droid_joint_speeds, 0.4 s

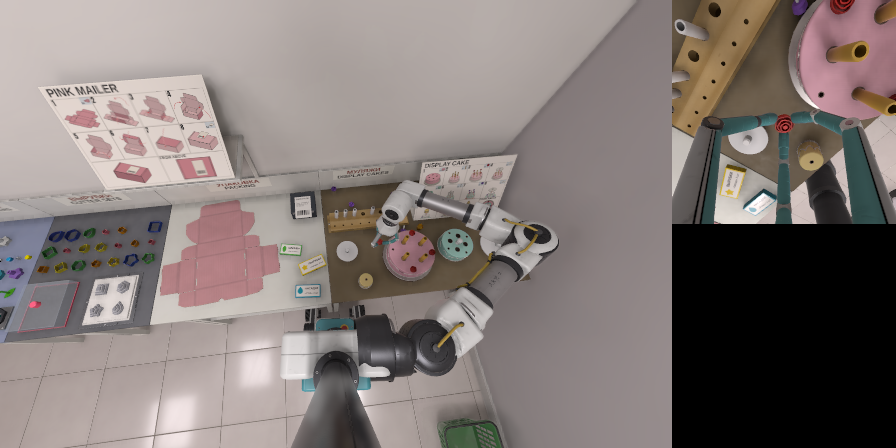R joints 95 58 -107 114 -91 75 43, 413 -201 127, -3 4 -100, -98 -22 2, 20, tips 0 -16 198, 15 8 198, -14 8 199. Torso joints 409. Base. Camera 47 -10 1112, 42 -1 -91, -3 -100 0

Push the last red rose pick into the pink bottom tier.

[0.02, 0.08, -0.06, -0.19, 0.17, 0.28, -0.07, 0.97, 0.000, 0.000, 0.000, 0.000, 0.000, 0.000, 0.000, 0.000, 0.000, 0.000, 0.000, 0.000, 0.000]
